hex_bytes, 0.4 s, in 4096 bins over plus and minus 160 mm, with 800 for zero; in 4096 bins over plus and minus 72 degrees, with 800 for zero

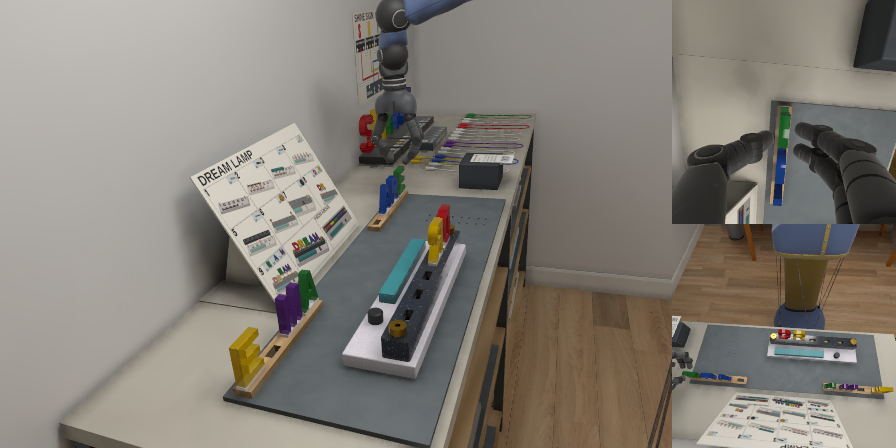R 133 400 1388, 1 100 -1, 93 -1 -36, 25, tips 0 -25 177, 15 23 178, -15 23 178. Base. Camera 1392, -3 39 92, 100 9 0

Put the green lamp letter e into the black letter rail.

8117FA8437F87FB815D51800800800800800800800800800800800800
